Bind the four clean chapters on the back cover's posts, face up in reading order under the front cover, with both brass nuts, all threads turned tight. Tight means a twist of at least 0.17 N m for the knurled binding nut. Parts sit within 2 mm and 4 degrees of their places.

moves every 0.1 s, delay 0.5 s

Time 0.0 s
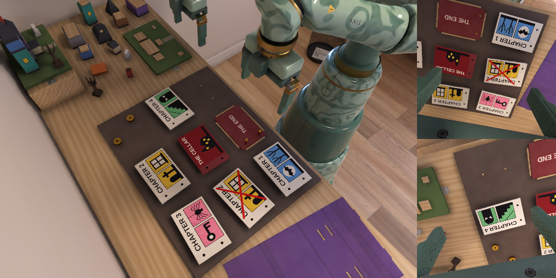C560 R483640420500600500558500418110e552589441 L526625352500600499558500418110e597580351

hold
B502496502
B506485506
L499500501 B512471512
B518459517
B521451521
B523447522
B522449522
B519456519
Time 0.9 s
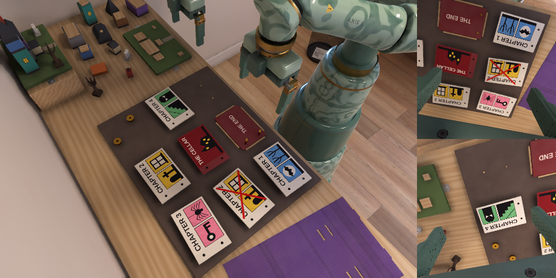C560 R480639420499600500559500419110e549589442 L524625352499600500559500419110e596580353

R503498499 B514467514
B509480508
hold
hold
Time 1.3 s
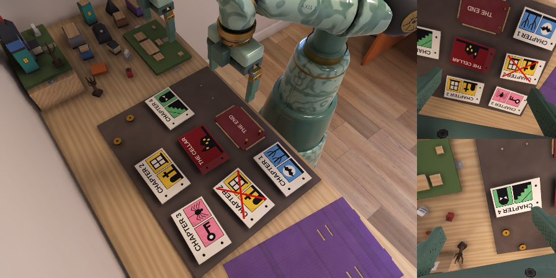C560 R458640424500600499564499423110e529589450 L507625360500600499564499423110e581580363

hold
hold
hold
hold
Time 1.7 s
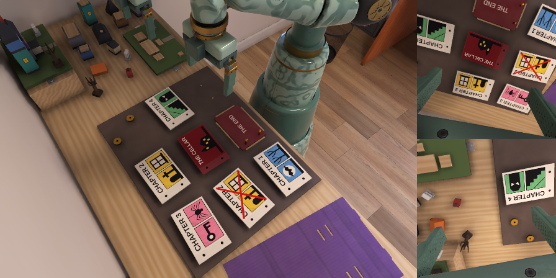C560 R446640426500600499566499425110e513589455 L497625363500600499567499425110e569580370

Re497501506
Re494502513
R502499500e493502515 L501499499500501500500
R505495494e498501505 L500497492500506500500
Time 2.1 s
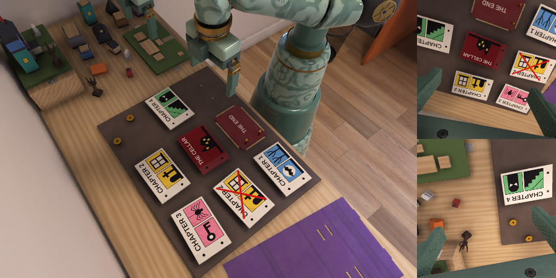C560 R447640426500600500566500425110e513589455 L498625363500600499567500425110e569580370

R508488487e503499495 L500494481500512500500
R515479475e504498490 L501490467500521500500
R521472467e502498489 L502487456500529500500
R523468464e499497489 L503486451500533500500
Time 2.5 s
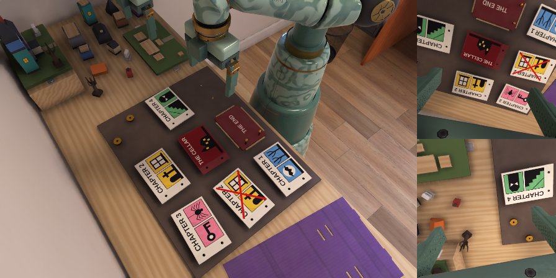C560 R448640425500600500566500425110e512589457 L498625363500600499566500425110e569580370

R523467463e495496488 L502484449500534500500
R523467463e491494487 L501484449500535500500
R523468463e487493488 L501484450501535501500
R521470465e476491494 L501485453500533501500
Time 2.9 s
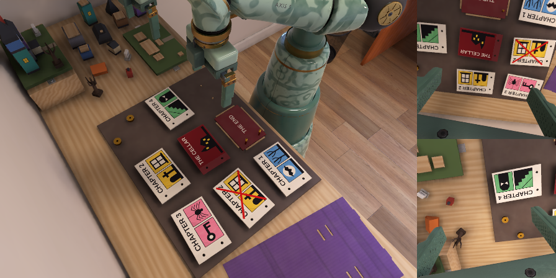C560 R452633418500600499566500425110e512589457 L498622353500600499547499412110e569579364

R519472468499500500500e454486508 L501486456500530500500
R515478477500500500500e451483510 L501486456500530500500
R511485486e465484503 L501484453499533501500
R507490490e482490498 L501484452499534501500
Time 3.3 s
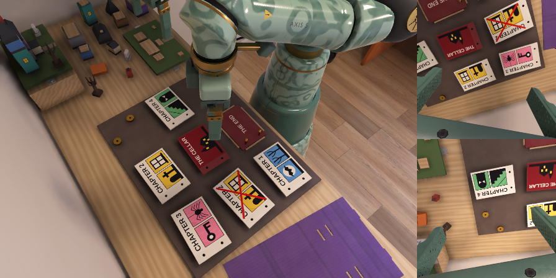C560 R463618400500600500566500425110e509587450 L499615328500600500491500400110e568569346

L503485452499533500500
R501498499 L502488461499528500500
R500500501500500499500 L500491472499520500500
L499494485499512500500
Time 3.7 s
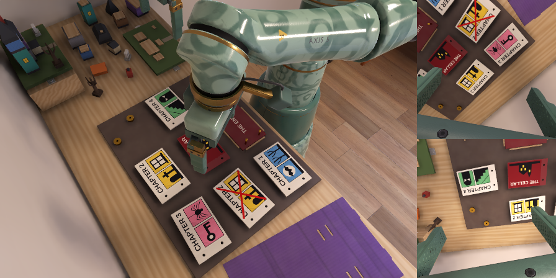C560 R470608390499600500567501425110e495582452 L499609311500600501452501412110e566561338

L500497494
R501499500
L501500500500500501500
hold
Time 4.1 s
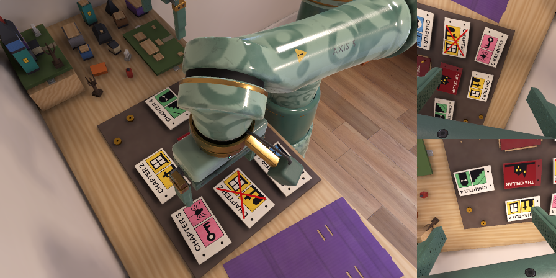C560 R471606387499600500567500425110e491580452 L500604292501600500419501441110e561547332

L500500501500500500500
hold
hold
hold
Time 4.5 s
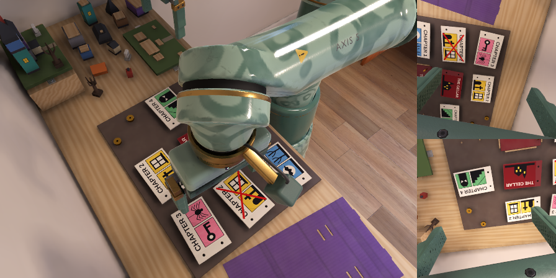C560 R471607388500600500567500425110e491580452 L500603289500600500415500447110e559542331

R499500500500499502500
R496500501500496504500
R492499501500493507500
R489499500501491509500
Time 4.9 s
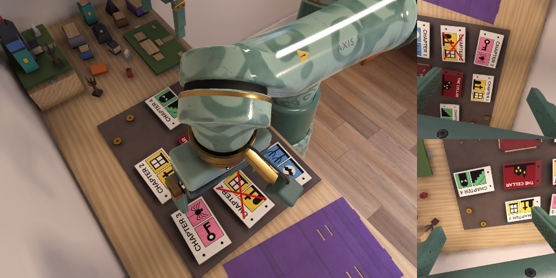C560 R471607388500600500567500425110e491579452 L500603289500600500415500447110e559542331

R486498499501488512500
R484495497501486515500
R482493496501483518500e500501504
R480490494502480521500e500501504
